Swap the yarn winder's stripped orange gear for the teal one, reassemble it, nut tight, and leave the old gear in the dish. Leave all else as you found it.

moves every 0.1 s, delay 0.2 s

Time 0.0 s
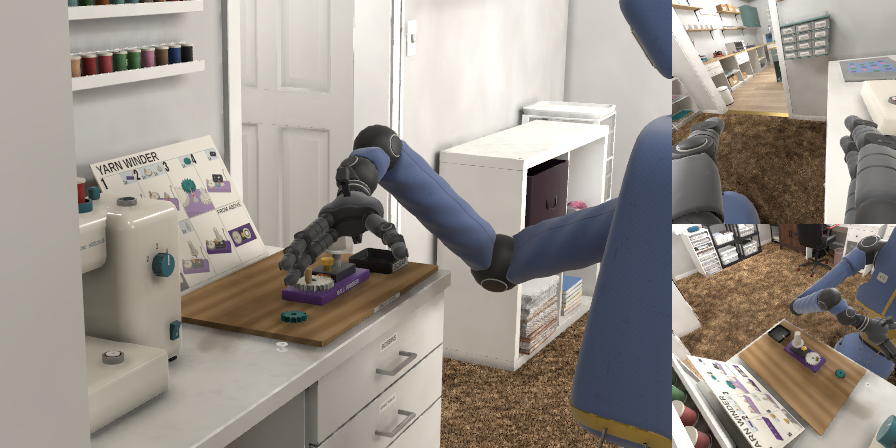C513 R504612665491531405404522517152t500408677i515590678m485590678e586649795

R500499499
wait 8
Rt500501500i500499500m500499500
R501498502502499502500t500509500i500491500m500491500
R501496508505498504500t500512500i500488500m500488500
R501493517509495508500t500511499i500489499m500489499
R502491525512492512500t500508499i500490499m500490499
R502488534516489515500t500506500i500489500m500489500
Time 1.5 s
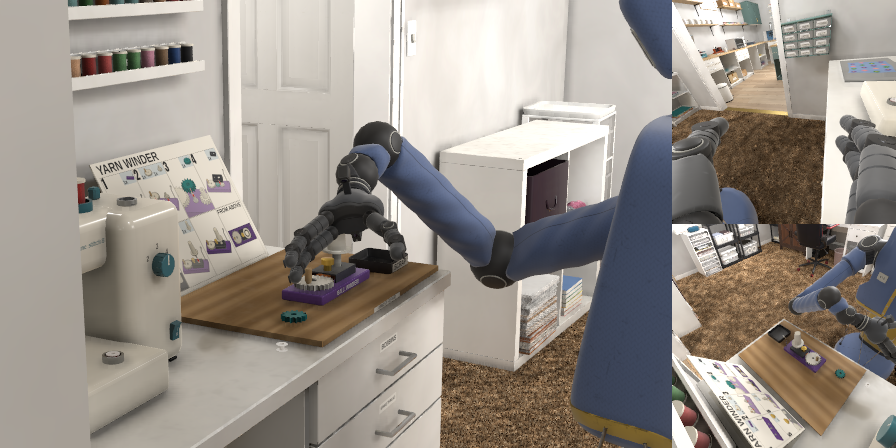C513 R505611668491534406403518515139t500419677i515579679m485579679e586643799

R503486540519487517500t500506500i500488500m500488500
R503485540519486517500t500506500i500488500m500488500
R503487536518486515500t500507500i500488500m500488500
R502488534518486514500t500508500i500488500m500488500
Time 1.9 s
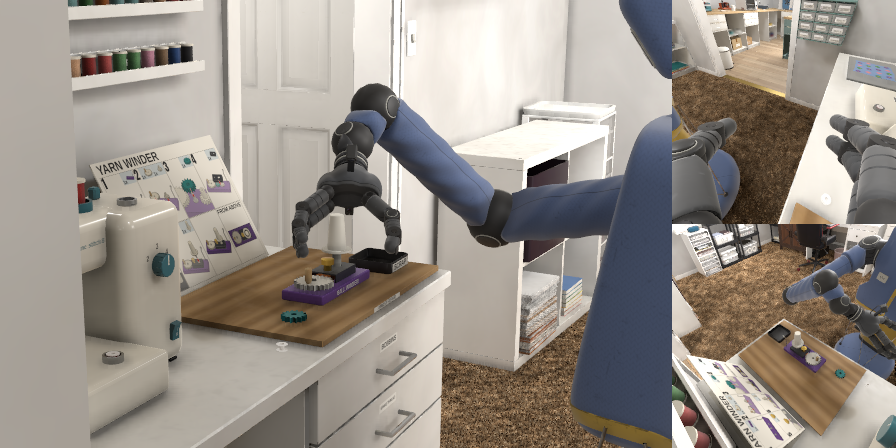C513 R505607683496553415400493501116t500427677i515566678m485566678e586617808

R502489533517486512500t500509500i500488500m500488500e508426514
R503489531516485511500t500509500i500488498m500488498e513421514
R503489531515485510500t500509500i500488492m500488492e516419509
R503490530515485510500t500509500i500488487m500488487e516425504
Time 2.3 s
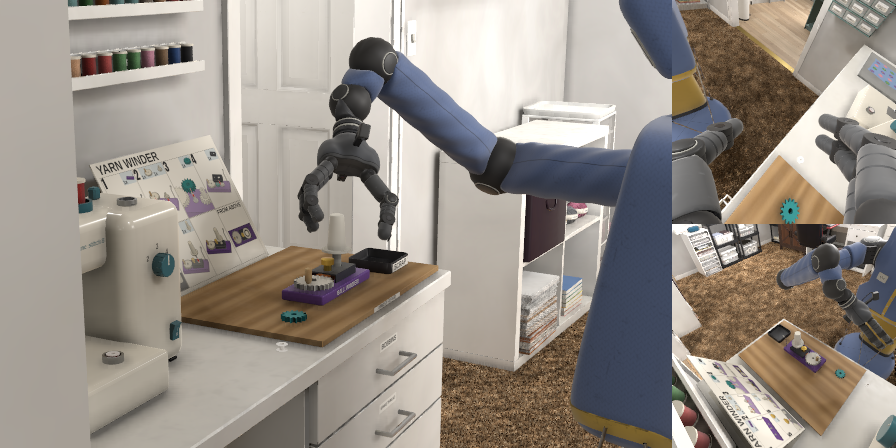C513 R506603698499570428406475477092t500437677i515551678m485551678e589588814

R502489531515485509500t500510500i500488485m500488485e515426498
R502488531515484509500t500510498i500496493m500496493e515425493
R502489530514483508500t500512491i500497495m500497495e515428489
R503489531514482507500t500512486i500498498m500498498e515430484
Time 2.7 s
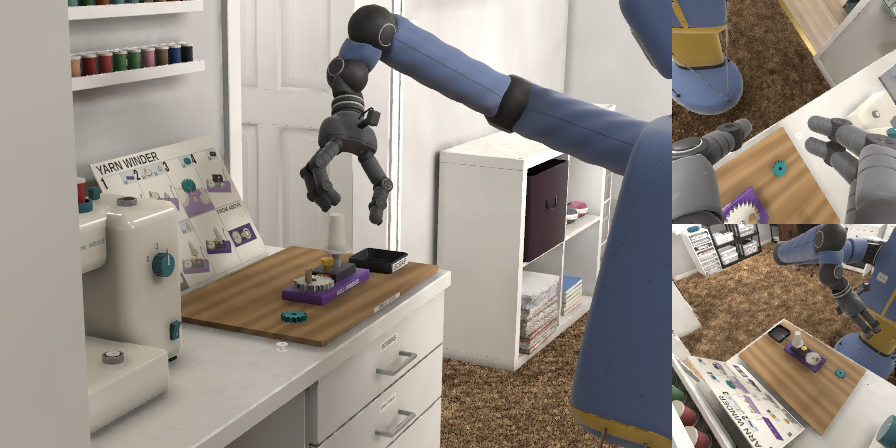C513 R507600712502583444418469452064t500448677i515535663m485535663e595557814

R503489532515482506500t500511485e514431479
R503489532515482506500t500509495i500499498m500499498e513434475
R504488536515479507500t500497502i500499499m500499499e515439475
R506489545516474509500t500499499e520446478
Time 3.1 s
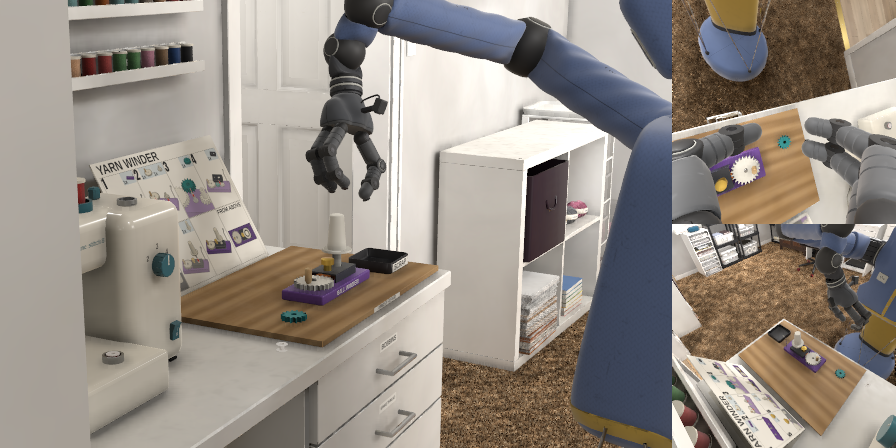C513 R508596727505592461437473427046t500464661i515533660m485533660e602529807

R509489551516472511500t500501496e531451484
R513492552514473514500t500505497i500496499m500496499e546455491
R515494551511474516500t500501499i500500501m500500501e557467503
R518497551507476518500t500503498i500496499m500497499e568477512
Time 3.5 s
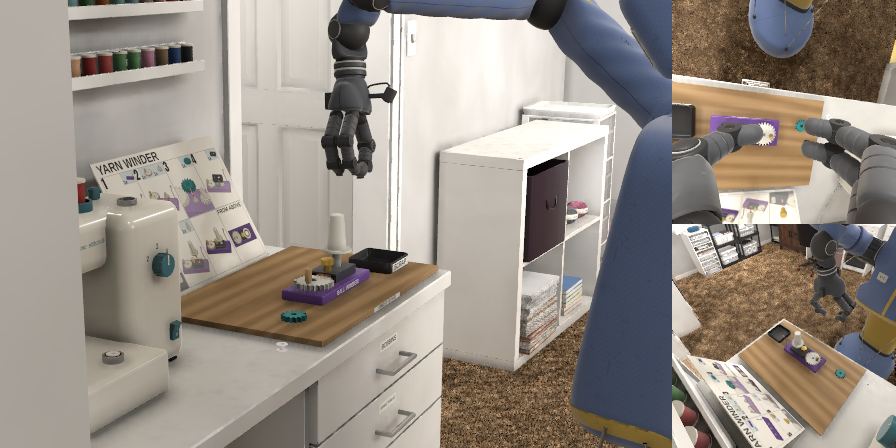C513 R510592747501598482472483406045t500465660i515532660m485532660e616508801

R519501550504477519500t500500499i500502501m500502501e573495523
R520502547503478520500e573514533
R519503545503479521500e571529537
R517502539503483519500e563531532
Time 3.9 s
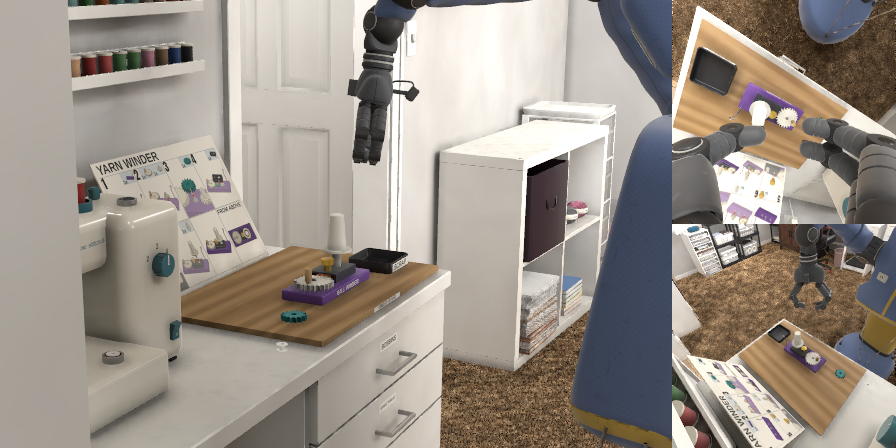C513 R517592769481597487510489401041t500467659i515530660m485531660e645504809

R514502532503486515500e552529525
R509501522502490511500e536523517
R506501514502494507500
R503500506501497504500
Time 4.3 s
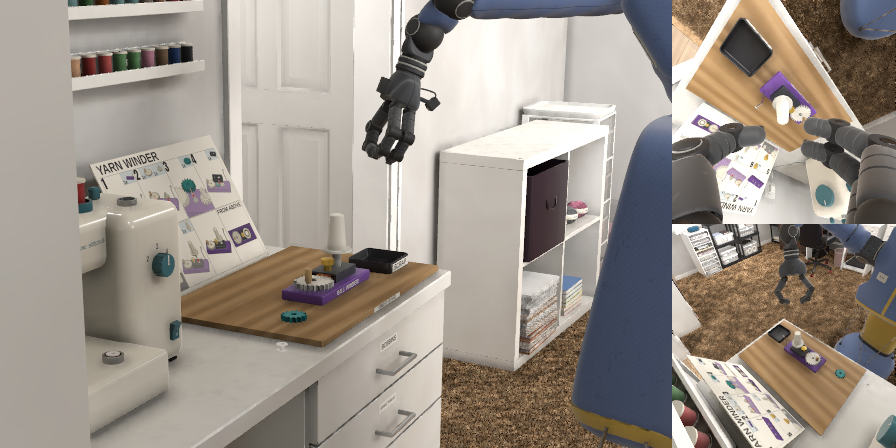C513 R522593785462591483535497406043t500467659i515532660m485532660e666514820

hold
R500498499
hold
hold
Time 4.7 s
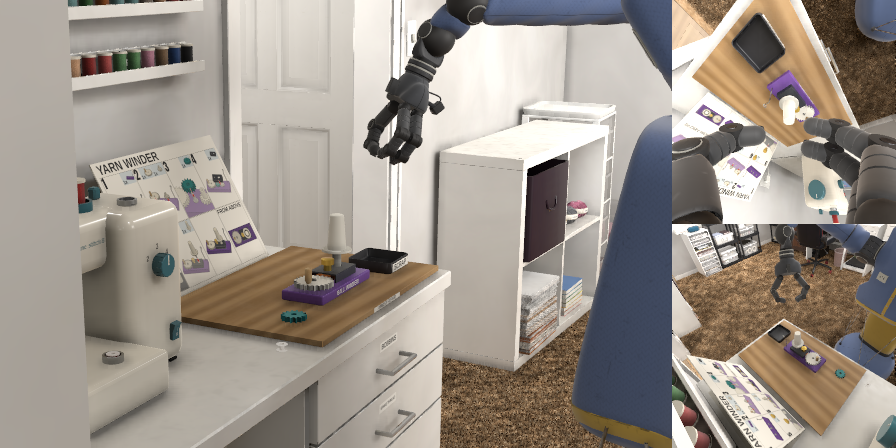C513 R523593788458589482539500408043t500467659i515532660m485532660e669517821

hold
hold
R500498497
hold
R500498497
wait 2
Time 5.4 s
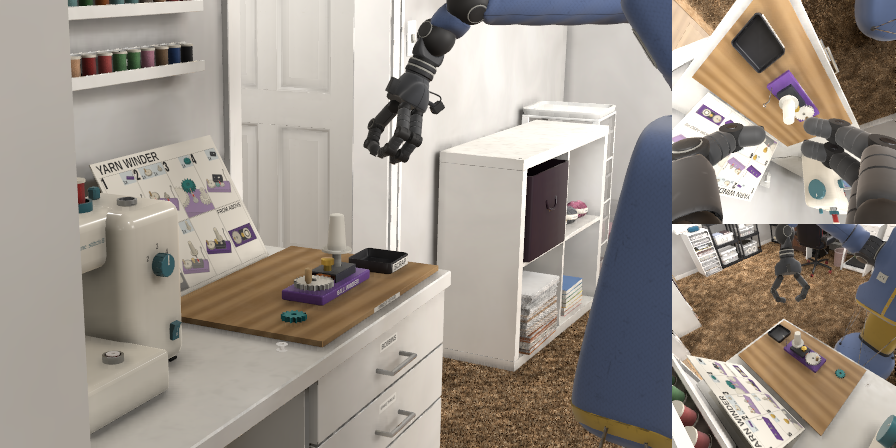C513 R523593788458589482539500408043t500467659i515532660m485532660e669516821

R498504497499500503500
R495513495498500507500
R492526492495500512500
R488536488493500517500e523552526
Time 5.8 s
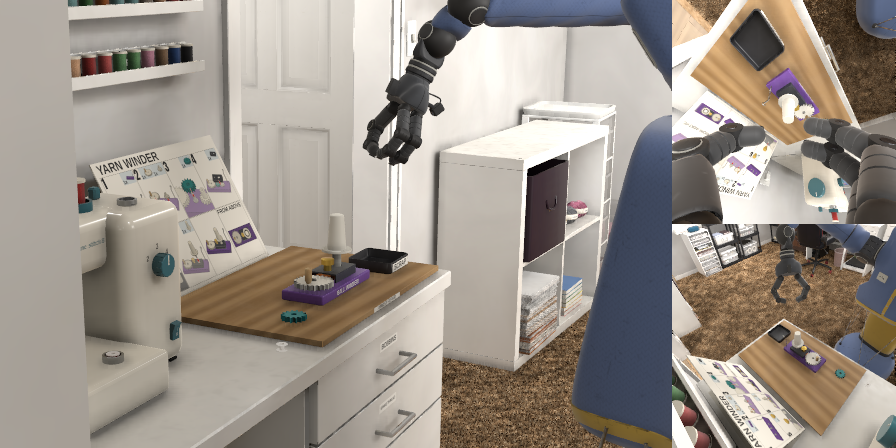C513 R522595787454587481539500408043t500467659i515532660m485532660e671520823

R485545486492500521500e525562527
R484547485491499523500e526563524
R485544485491500521500e519558519
R487535487493500518500e513550515
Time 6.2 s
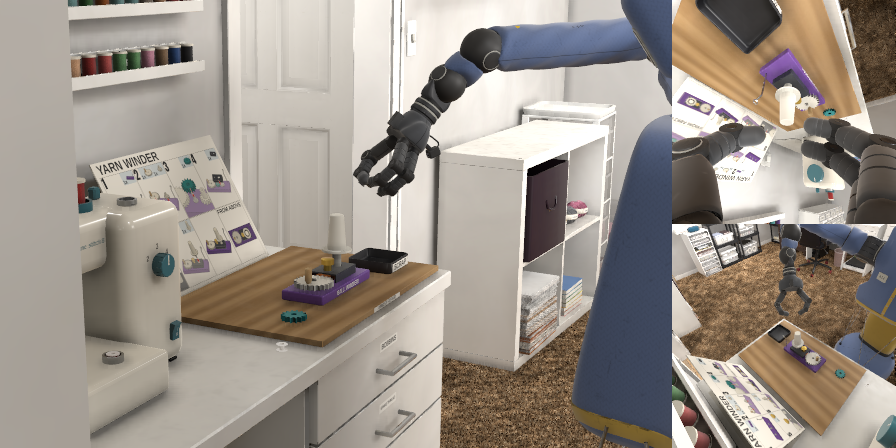C513 R515613781434570472540500408043t500467659i515532660m485532660e678541833

R490524490495500512500
R494513494497500507500
R496504497
hold
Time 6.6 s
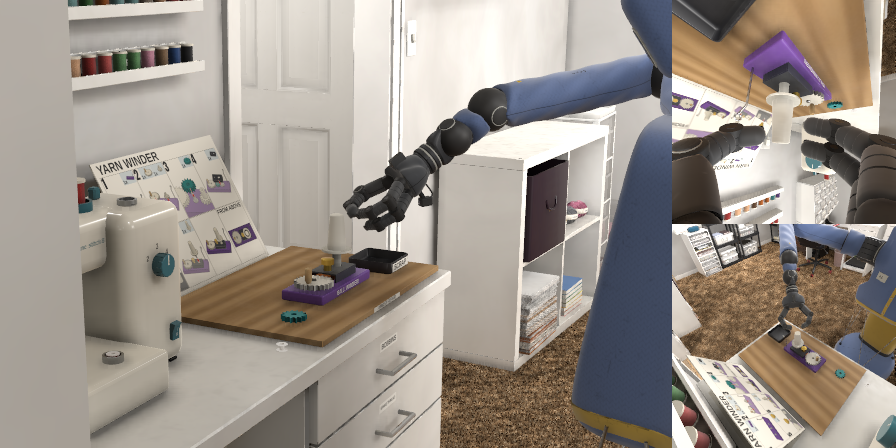C513 R511623778424556467539500408043t500467659i515532660m485532660e680555837

hold
hold
R497501497
R492504496
R486508494
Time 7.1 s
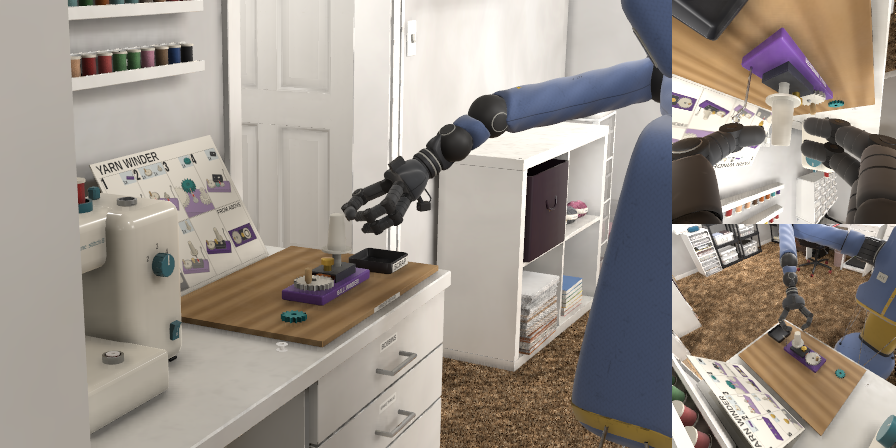C513 R510624777423555467539500408043t500467659i515532660m485532660e679556837

R482511492
R482512491
R484510492t500505500i500496500m500496500
R489506494t500511500i500489500m500489500
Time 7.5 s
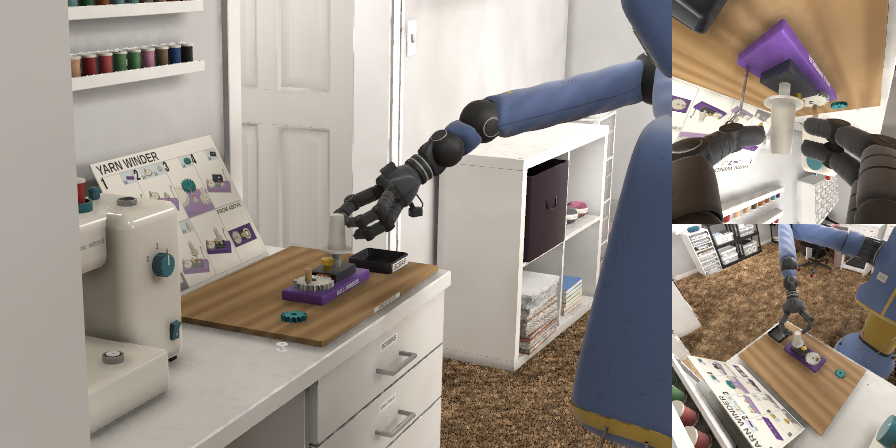C513 R504628775423555467540500408043t500467659i515532660m485532660e671557838

R494503496t500503499i500498499m500498499e493501500
Rt500506497i500495498m500495498
Rt500508496i500494497m500494497
R500499499t500507497i500494498m500494498
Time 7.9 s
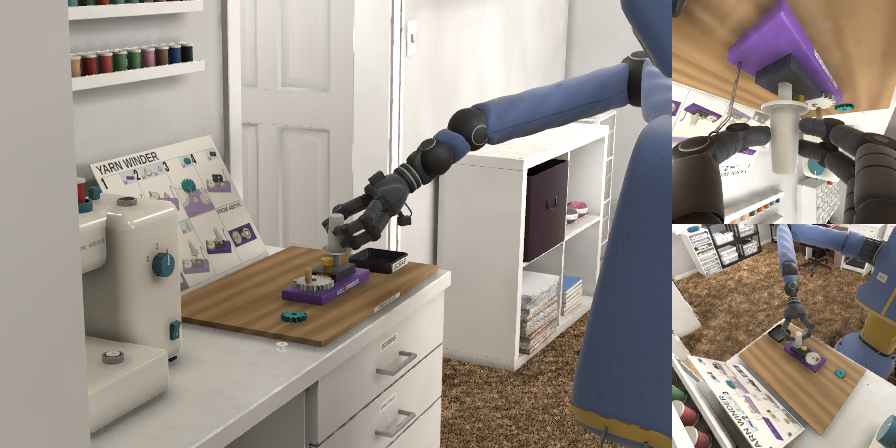C513 R500630773423555467539500408031t500473658i515526660m485526660e667557838

Rt500505498m500496498
Rt500507497i500494498m500495498
hold
R500496498m500494498
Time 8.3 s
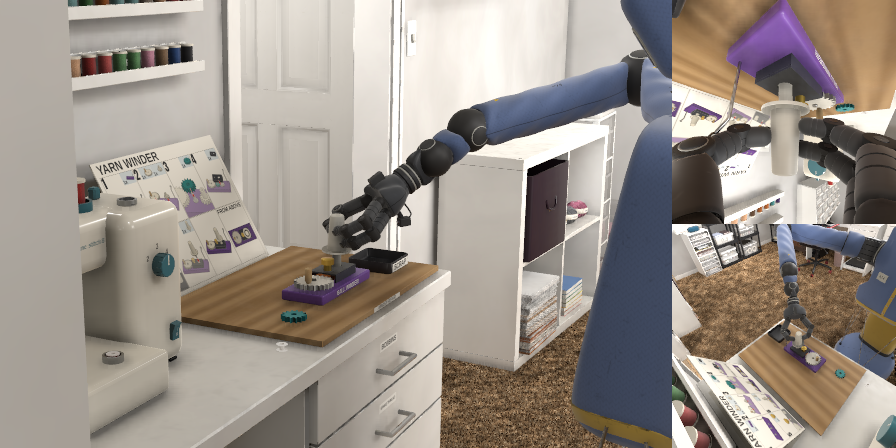C513 R500631773423555467539500408028t500475657i515525659m485525659e667557838

R500493498
R500487498
R500482498
R498479499503499501500
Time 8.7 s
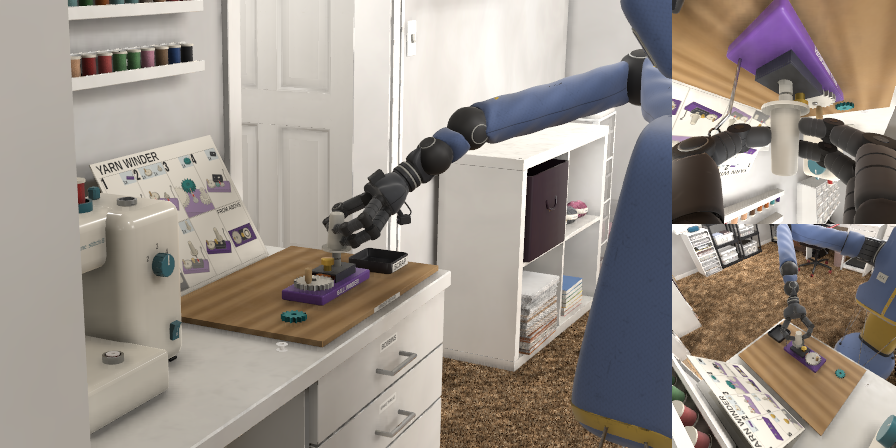C513 R500628773423555467539500408027t500475658i515525659m485525659e667557838

R495479500507497502500e498486496
R489483501515493503500e489480494
R482490502524490504500e479478493
R474498504535486506500i500493498e468474490
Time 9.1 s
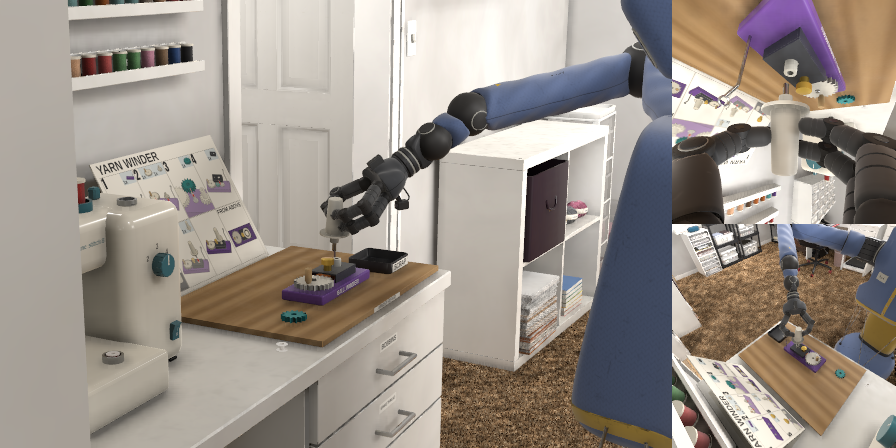C513 R498621774423556469544511411027t500475658i515525659m485525659e666550836

R470502505542482506500t500509497i500492498m500493498e461471487
R468503505545480505500t500510496i500491497m500492497e457468483
R468504506545480503500i500490496e454466479
R469507505545479501500t500511495i500489496m500491497e453467476
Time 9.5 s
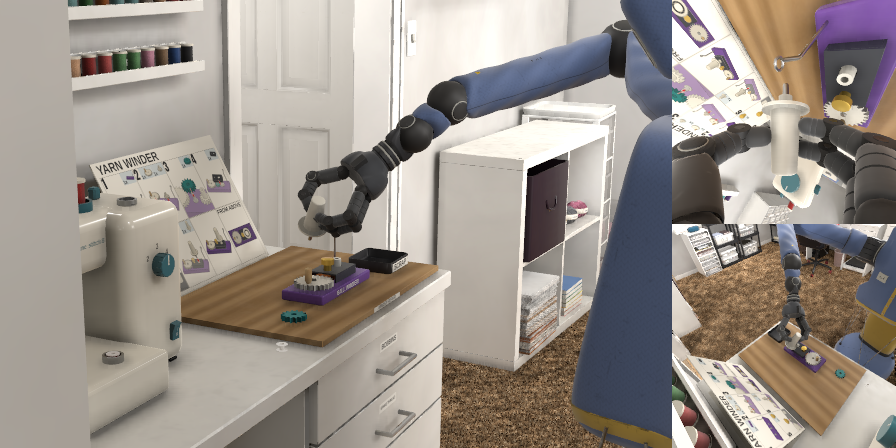C513 R486621776423562482559558444027t500475658i515525660m485524659e650538830

R470509505545478500500e451469473
R472514505545478497500
R473517505545478495500e451488477
R475519504544477493500e452498480
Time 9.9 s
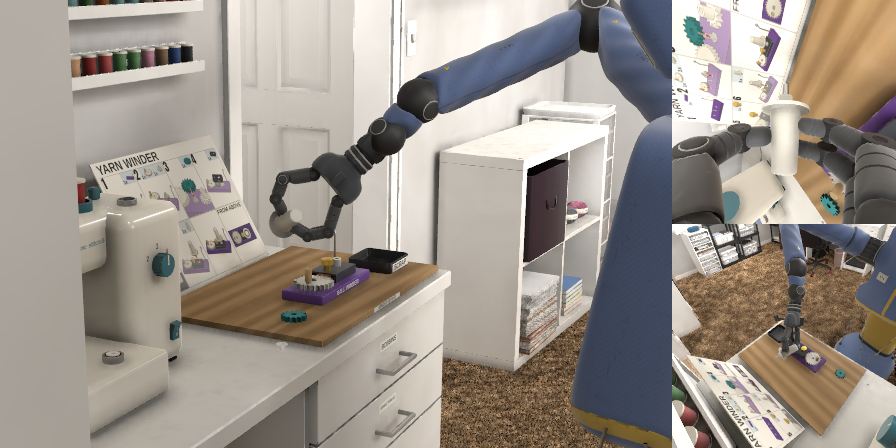C513 R473626779425567499566574509027t500475658i515525660m485524659e630524819

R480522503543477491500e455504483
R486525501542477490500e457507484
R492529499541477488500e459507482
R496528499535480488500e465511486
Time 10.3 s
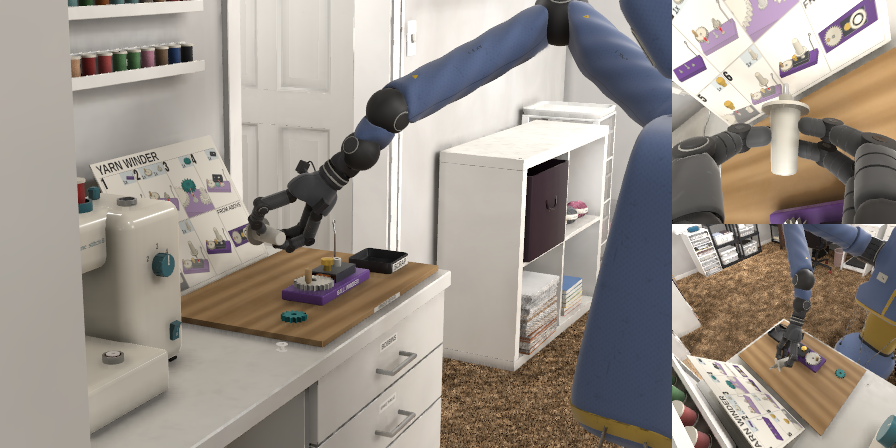C513 R465636781430569516558543569027t500475658i515525660m485524659e612525811

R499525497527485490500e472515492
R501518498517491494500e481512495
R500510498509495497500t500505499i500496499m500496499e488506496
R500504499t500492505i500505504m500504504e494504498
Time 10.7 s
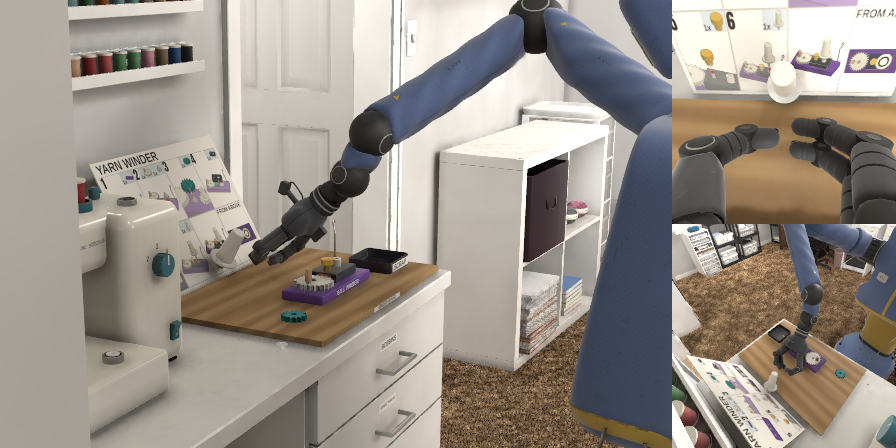C513 R464646781433569528542503591008t500485654i515515656m485516656e601528806

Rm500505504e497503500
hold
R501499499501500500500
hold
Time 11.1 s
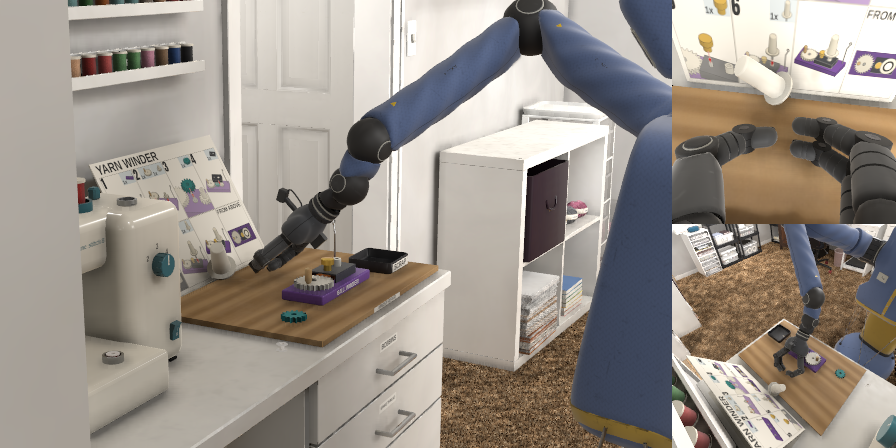C513 R464648781433569529540500592019t500479658i515520660m485520660e600528805

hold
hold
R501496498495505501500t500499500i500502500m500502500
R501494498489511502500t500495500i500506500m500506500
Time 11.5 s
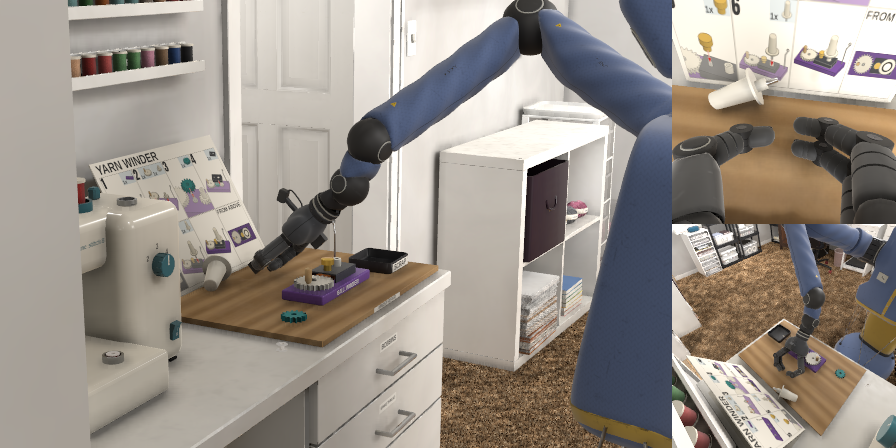C513 R464648782433569529540500592020t500477658i515520660m485520660e600528805

R502489498481520504500
R503485497473528506500
R504482497468535507500e505511509
R505483497466538506500e503511508
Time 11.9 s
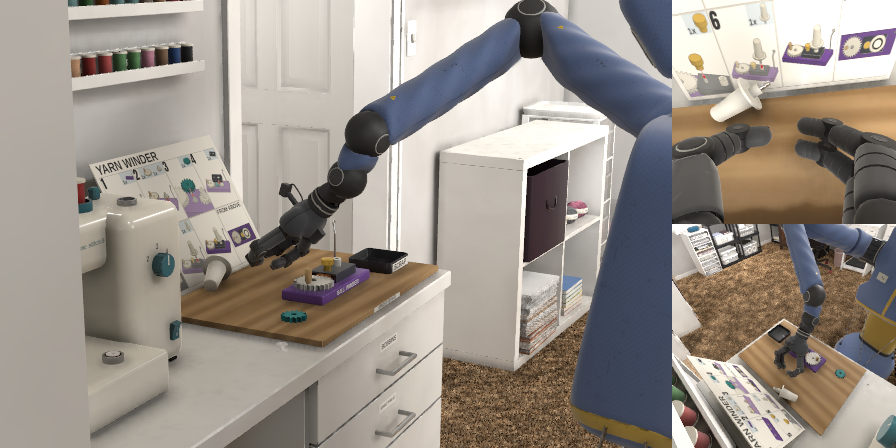C513 R465644781437573528562525575030t500473658i515525660m485525660e602531808

R506484495467540506500e501511506
R507485495469540505500
R509487493471541504500
R511489493472541504500
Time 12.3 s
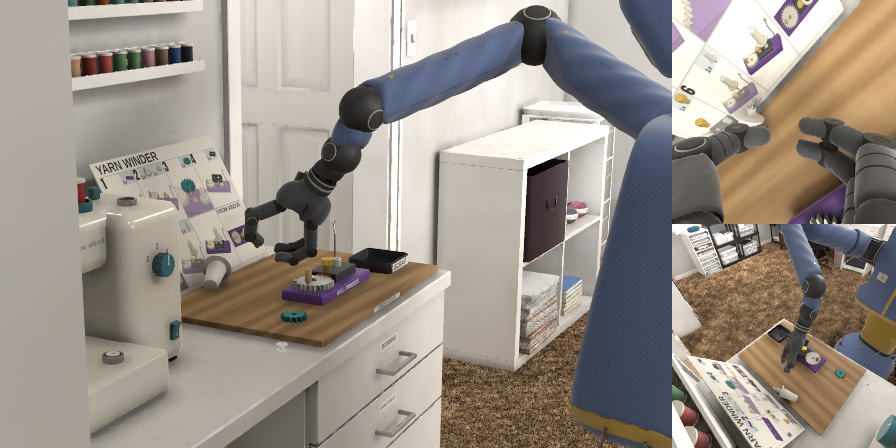C513 R468638780446581524584553512031t500473658i515526660m485526660e603535811

R512492492473542503500e497511504
R513492492474543503500e496510502
R512492491475544502500e495510501
R513493492476545502500e494511501
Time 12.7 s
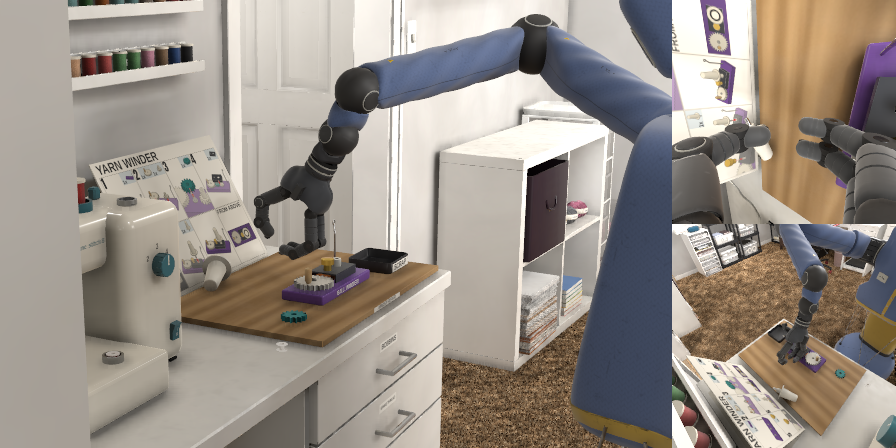C513 R473635777456588520567547443031t500473658i515526660m485526660e603539813

R513492492478546501500e494509501
R513493491479546500500e493509500
R512493491480546499500e492509499
R512494492482546499500e492508498
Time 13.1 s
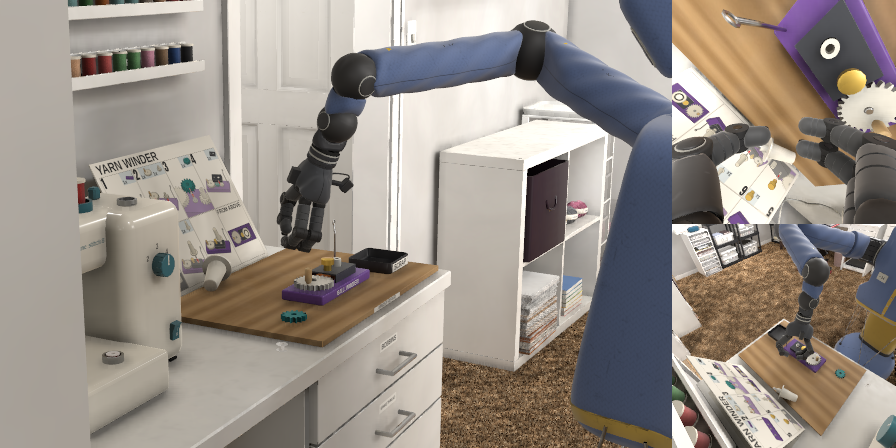C513 R479632774466593515513521403031t500473658i515526660m485526660e602542813

R512495492484545499500e494494494
R512498491486544498500e495491493
R512498492487544497500e496485491
R512500492487544497500e495492493
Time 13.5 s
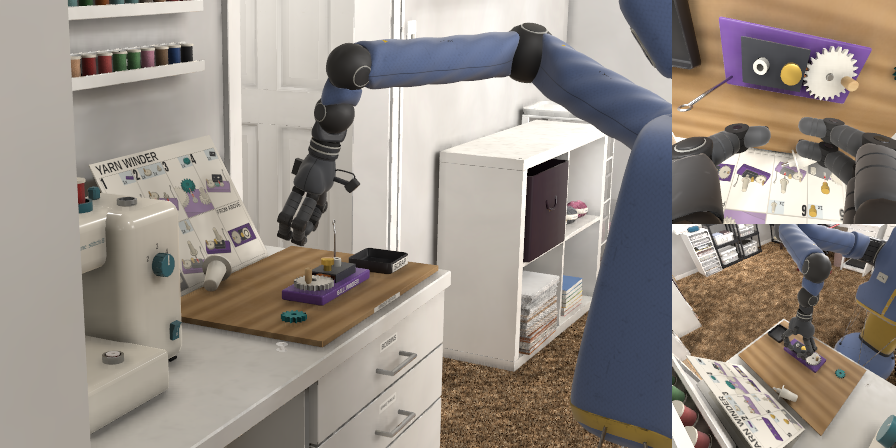C513 R484631771476597511450498413031t500473658i515526660m485526660e600541812

R512500493489545497500e495492493
R513502492490545496500e495493493
R513502492491546495500e495490492
R513502491492546495500e495492493
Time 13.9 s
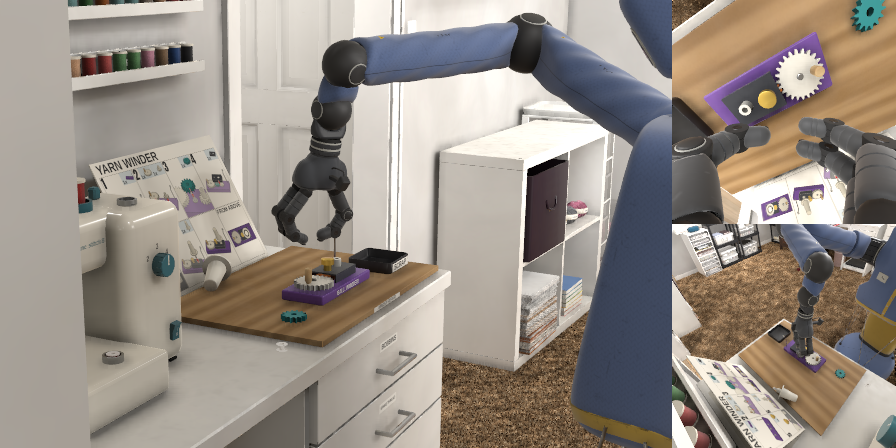C513 R490632769487599507408490462031t500473658i515526660m485526660e599536808

R512502492493544495500e496492493
R511504493494540495500e497485490
R509505495496531496500e498481488
R505504496498518497500e498486491
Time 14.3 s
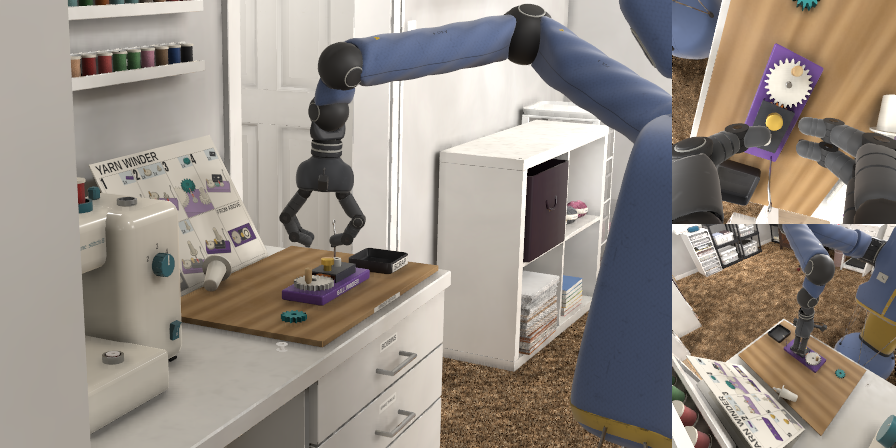C513 R495633766497600501403497525031t500473658i515526660m485526660e598531805

R503503498499508499500e498495495
hold
hold
R500498498
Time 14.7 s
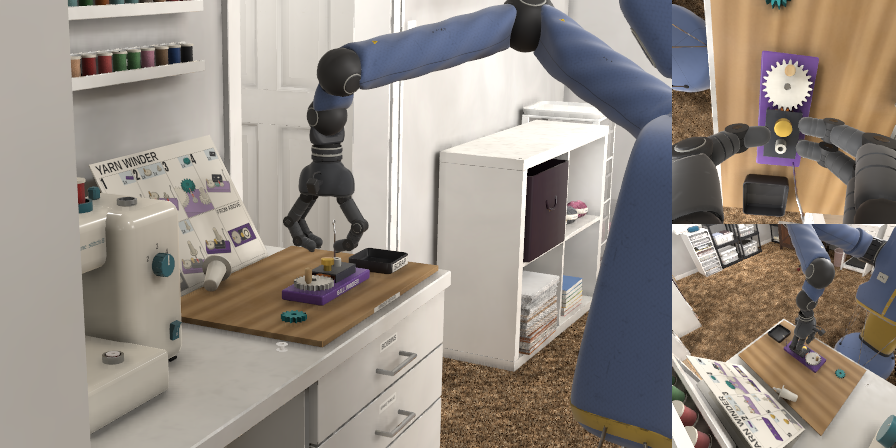C513 R497635765500600500409500541031t500473658i515526660m485526660e598526802

hold
hold
R500499499
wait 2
R501503500e498500499
R501508501e498498498
R501513501e497497496
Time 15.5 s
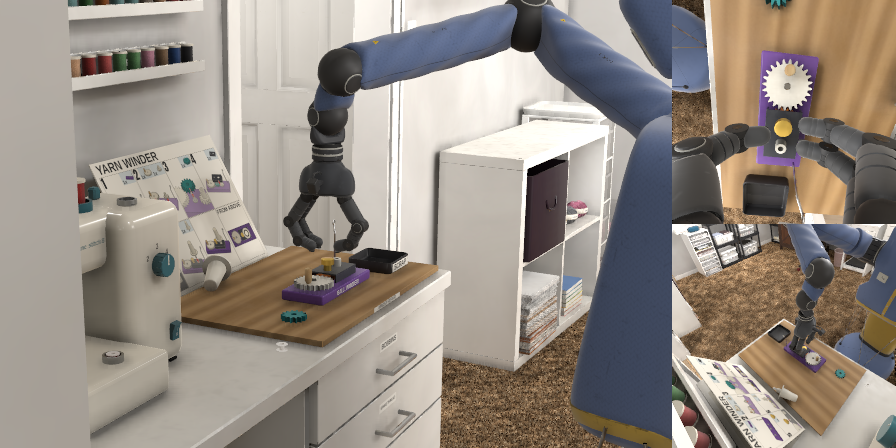C513 R497635765500600500409500541031t500473658i515526660m485526660e598526802

R502515500t500506500i500496500m500496500e497501499
R501512500t500507500i500490500m500490500
R500506499500500500500i500495500m500495500
R500502499t500498500i500495500m500495500
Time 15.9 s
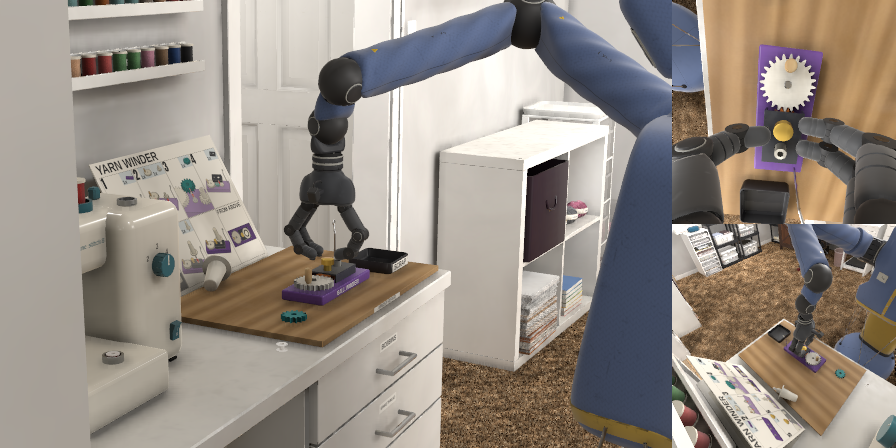C513 R497641766500600500409500541026t500475659i515524660m485524660e597525802

Rt500498500i500500499m500500499
Rt500501499i500498499m500498499
Rt500505497i500496498m500496498
Rt500508496i500495497m500494497
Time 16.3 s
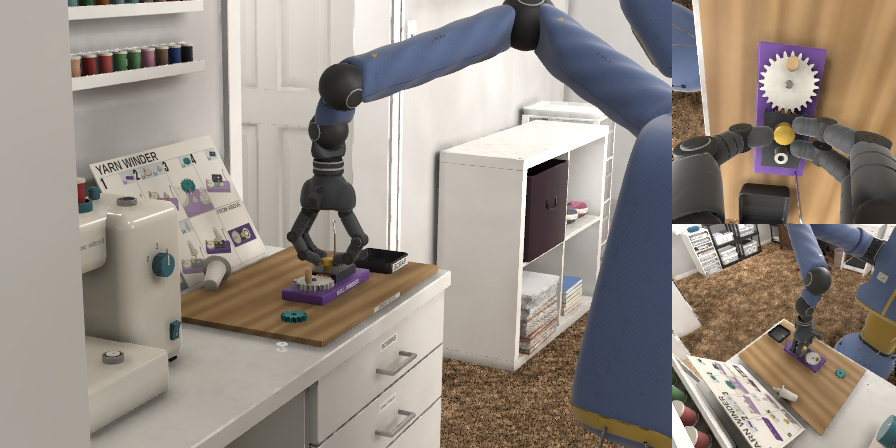C513 R497642766500600500409500541020t500476658i515519660m485519660e597526802

Rt500507497i500496498
Rt500508497i500494498m500495498
hold
R500499499500497500500i500493498
R500499499500479500500
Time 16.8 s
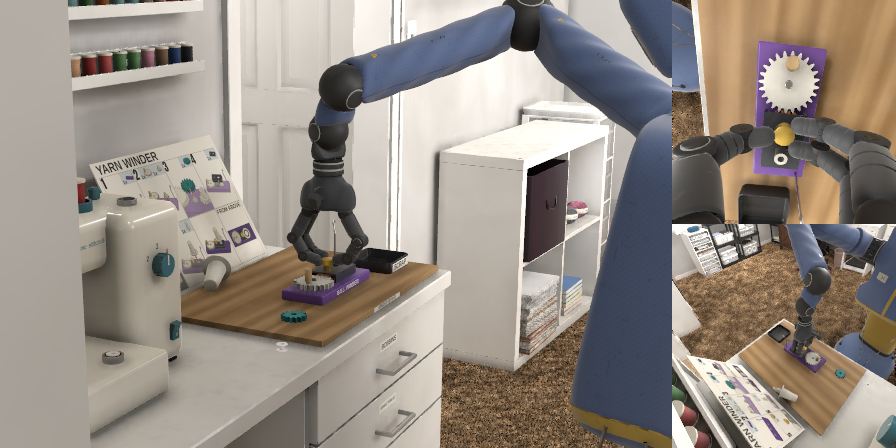C513 R497642766500600500409500541016t500478658i515517659m485516659e597526802

R500499499500460500500m500495498e498489491
R500499499501450500500
R499498498501448500500
R499499498500448499500e497486488
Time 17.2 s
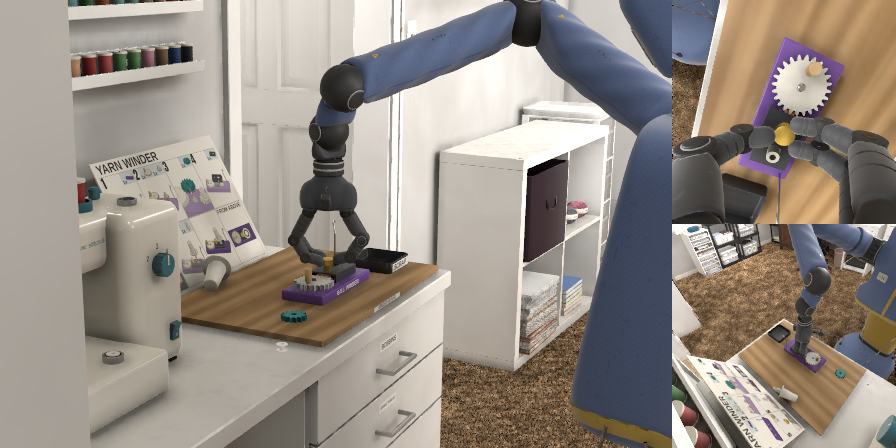C513 R497642766500600500400500495015t500478658i515516659m485516659e598521799

R500499498500448499500
R500499498501448500500e498484486
R500499498501448500500
R500499498500448500500e497484484
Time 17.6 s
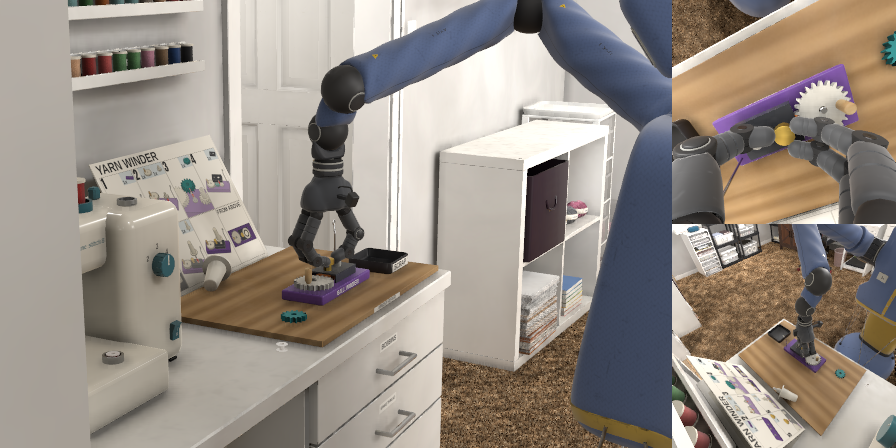C513 R497642766500600500431500428015t500478658i515516659m485516659e597515794

R500499498500447499500
R500499498501446500500
R500498498501446500500e497484482
R500498499500446500500
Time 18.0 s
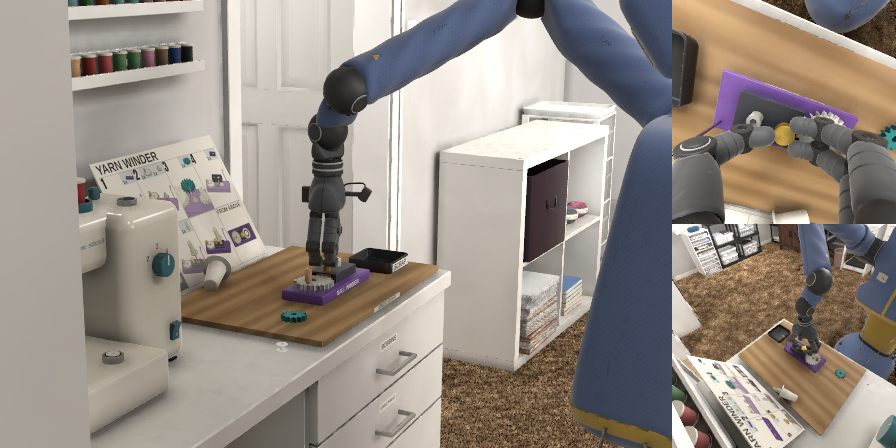C513 R497642766500600500501500400015t500478658i515516659m485516659e597507787

R500499499500446500500e495483479
R500499499500446500500
R500499499501446500500
R500498499501445500500e495486477
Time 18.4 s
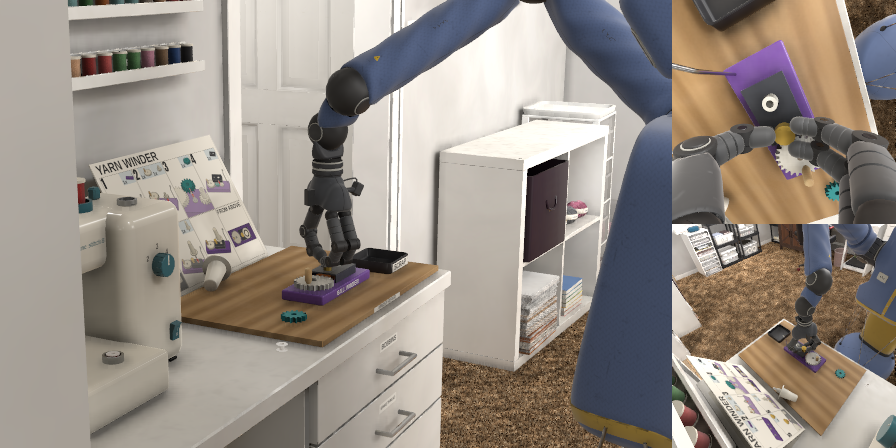C513 R497642766500600500571500430015t500479658i515516659m485516659e596500778

R500499499501446500500
R500499499501446500500e494487476
R500498499500447500500t500508497i500493497m500493498
R500498499500449500500
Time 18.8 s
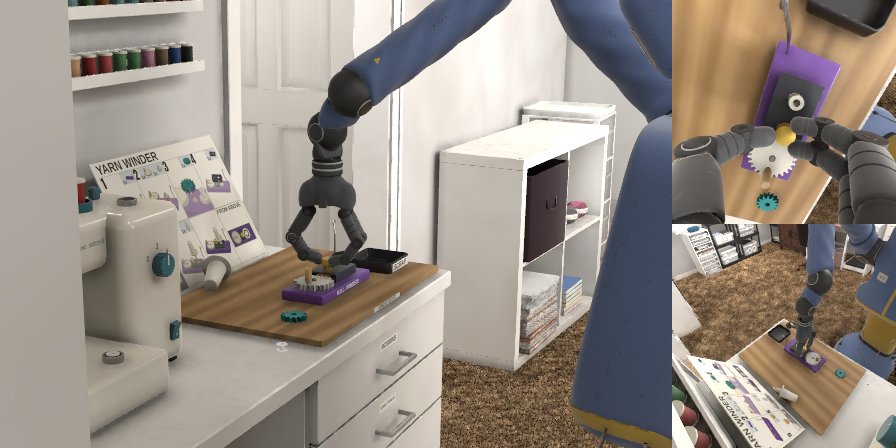C513 R497642766500600500600500501015t500479658i515516659m485516659e594493768

R500499499500450501500e497497492
R500499499500451501500e499501500
R500499500500451500500e499503503
R500499499501451500500t500507497m500495498e498503502
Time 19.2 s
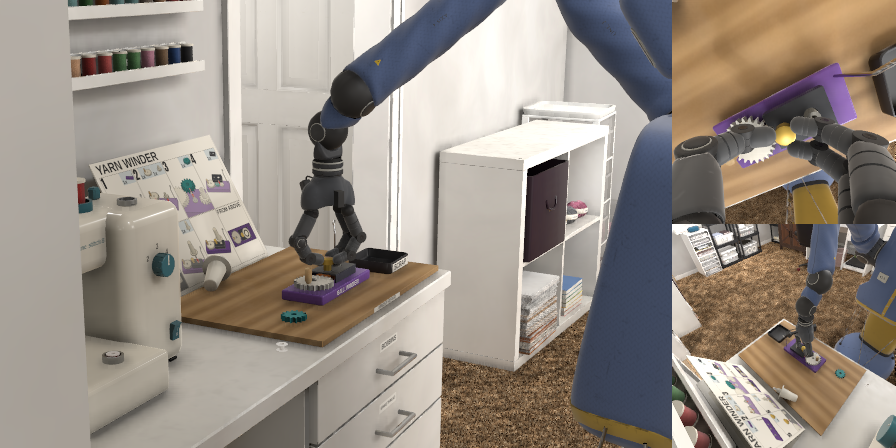C513 R497642766500600500574500568014t500479658i515516660m485515660e593491763

R499499499501450500500i500494497e498503502
R499499499500450500500e498503502
R499499499500451500500e497503502
R499498499500461500500t500503499i500497499m500498499e498504504
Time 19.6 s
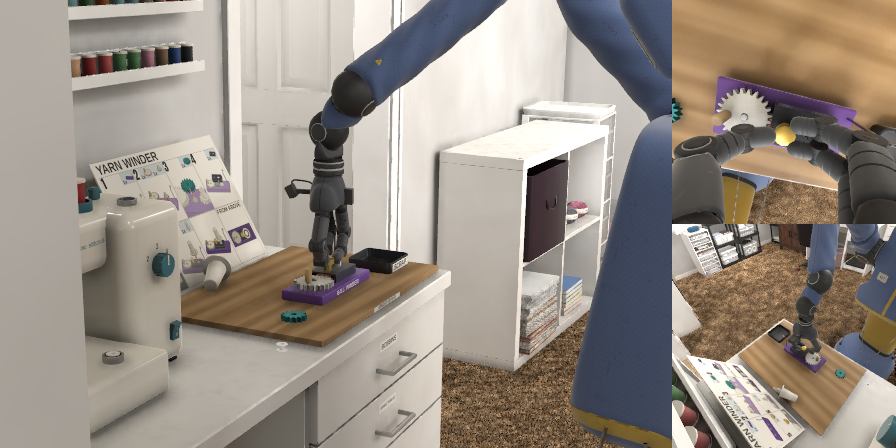C513 R498642766500600500511500599014t500479658i515516660m485515660e593491763

R499498499500480500500t500501500i500499500m500499500e499506508
R499497499500506500500t500499500i500501500m500501500
R499495499500532500500t500497500i500503500m500503500
R499495499500549500500t500496499i500504499m500504499
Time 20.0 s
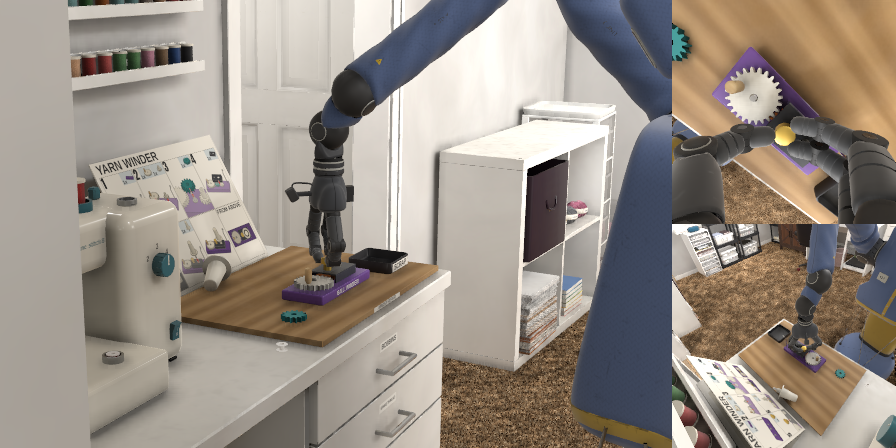C513 R498642766500600500481500598016t500478659i515517660m485516660e594491765

R500495500500554500500t500496500i500506500m500507499
R501497499500554499500t500499500m500506499
R500499498500554499500m500504500
R500499498500554500500
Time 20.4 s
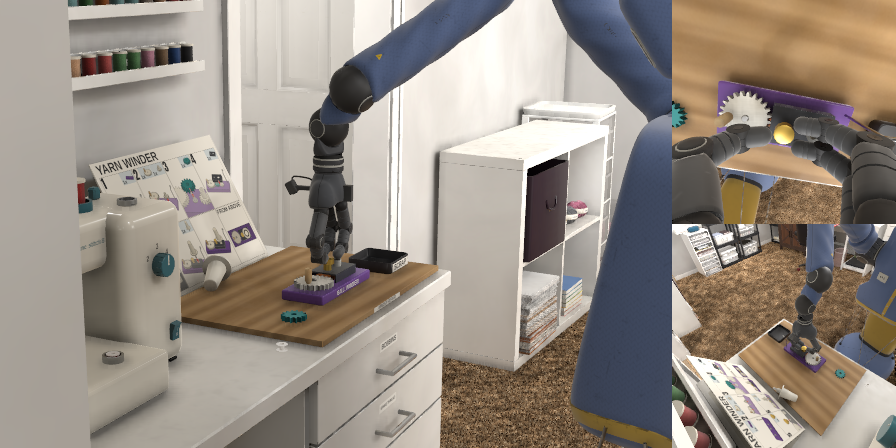C513 R497640766500600500551501586026t500474658i515522660m485523660e597497776

R500499499500553500500e500518520
R501499499500553500500
R500499499500553499500
R500499499500553499500
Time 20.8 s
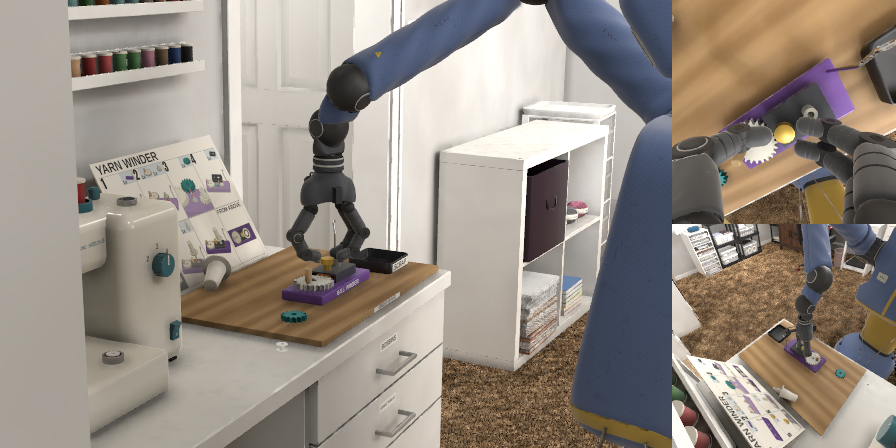C513 R497640766499600500597501525027t500475658i515523660m485524660e598504785

R500499499500554500500e498519515
R500500498500554500500
R500499498500553500500
R500499499500552500500e497520514
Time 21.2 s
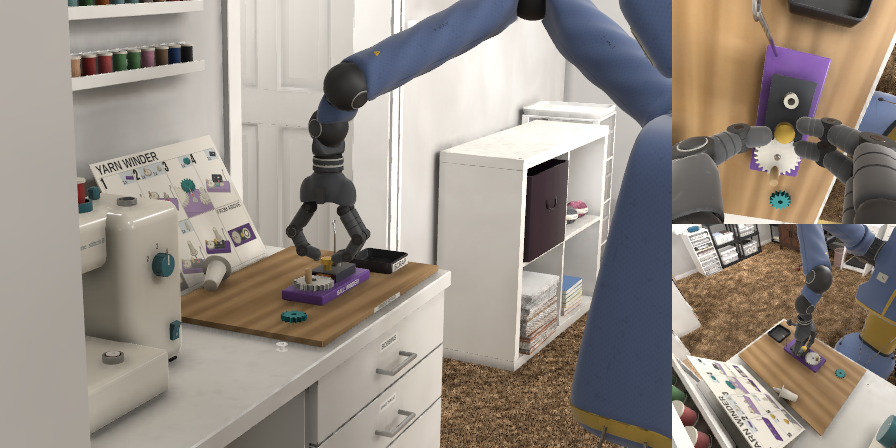C513 R497640766500600500586500450027t500475658i515523660m485524660e598512792

R501499499500552499500
R501499498500551499500
R500499499500551500500e497517510
R500499499500551500500
